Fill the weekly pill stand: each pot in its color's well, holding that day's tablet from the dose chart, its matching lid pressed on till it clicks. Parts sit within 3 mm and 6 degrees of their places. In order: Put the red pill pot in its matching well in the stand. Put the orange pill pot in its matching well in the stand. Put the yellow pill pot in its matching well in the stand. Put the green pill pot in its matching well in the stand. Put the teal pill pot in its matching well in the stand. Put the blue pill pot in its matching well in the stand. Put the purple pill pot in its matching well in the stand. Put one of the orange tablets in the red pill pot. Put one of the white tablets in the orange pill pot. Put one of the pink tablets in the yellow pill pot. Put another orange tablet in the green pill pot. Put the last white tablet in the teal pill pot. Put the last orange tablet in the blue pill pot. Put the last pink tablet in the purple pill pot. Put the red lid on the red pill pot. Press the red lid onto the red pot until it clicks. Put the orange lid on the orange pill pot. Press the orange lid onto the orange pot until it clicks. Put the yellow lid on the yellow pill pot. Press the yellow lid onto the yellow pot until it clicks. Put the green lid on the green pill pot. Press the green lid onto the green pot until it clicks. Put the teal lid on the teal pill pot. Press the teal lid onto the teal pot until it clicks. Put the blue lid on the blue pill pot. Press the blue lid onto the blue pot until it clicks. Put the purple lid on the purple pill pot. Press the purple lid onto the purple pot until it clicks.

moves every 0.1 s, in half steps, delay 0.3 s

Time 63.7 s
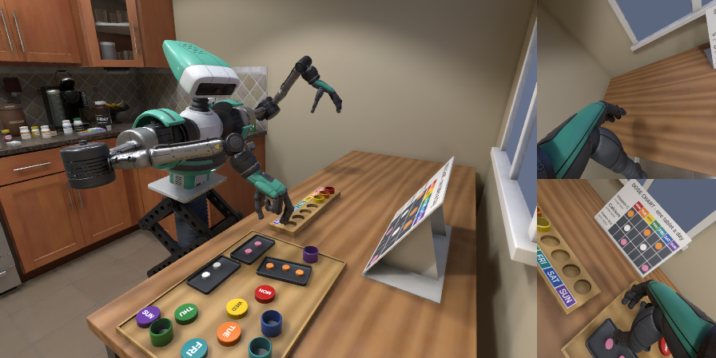C520 R502591427498600500597502477045t515517624i524577625m506577625r490540566l478539560e400546407 L565538584500600500400500501096t515512623i521394624m504394625r487393622l472396602e501541639

R439506406
R439506406499500498500e448514526 Le501500502
R439506406
R440504408
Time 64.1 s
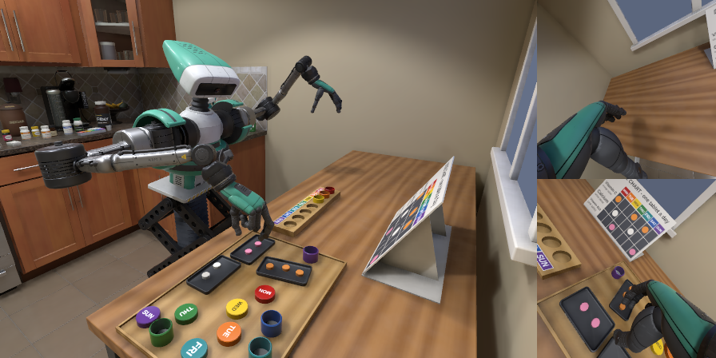C520 R489592406499600500597501476045t515517624i524577625m506577625r490540566l478539560e383548412 L565538584500600500400500501096t515512623i521394624m504394625r487393622l472396602e501541639

R440506408
R440506408500500500500
R439506406
R440504405500500500500e497508499
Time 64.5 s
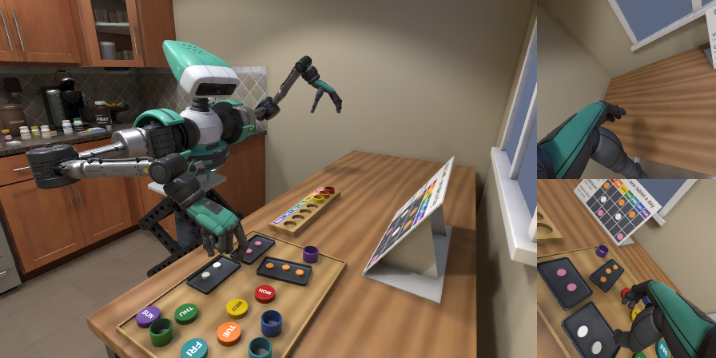C520 R475593386500600500597500476045t515517624i524577625m506577625r490540566l478539560e373550417 L565538584500600500400500501096t515512623i521394624m504394625r487393622l472396602e501541639

R440504408e505508497
R443506413500500500500e510502494
R452506427
R465502444
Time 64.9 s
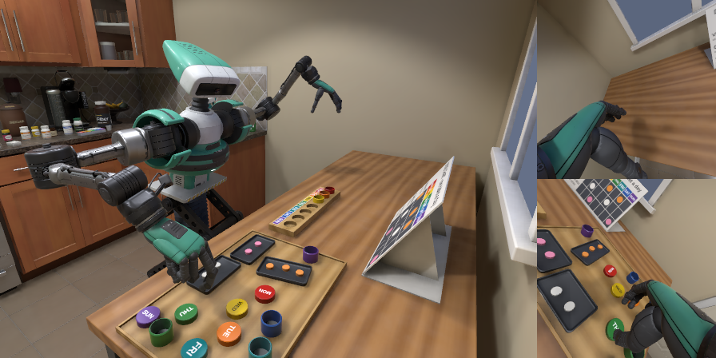C520 R462594366500600500597500476045t515517624i524577625m506577625r490540566l478539560e371551419 L565538584500600500400500501096t515512623i521394624m504394625r487393622l472396602e501541639

R480500468
R493500488
hold
hold
